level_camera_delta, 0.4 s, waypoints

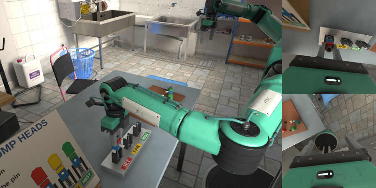R 419 325 1254, 0 100 0, 66 0 75, 110. L -73 515 552, 0 100 0, 43 0 90, 25. Camera 642, 2 50 86, 100 -3 0

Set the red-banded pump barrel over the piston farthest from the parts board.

R500500500500500500500 L501517499500501500495
